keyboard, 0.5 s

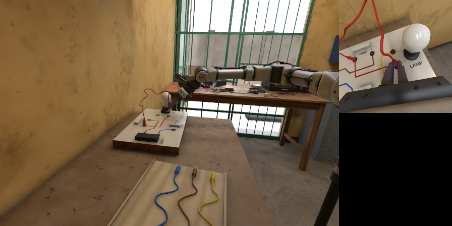R 16 262 935, -63 76 18, 29 1 96, 11. Base. Camera 360, 1 31 95, 100 -3 0

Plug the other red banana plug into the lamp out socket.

> f14 i1 q1 j1 x11
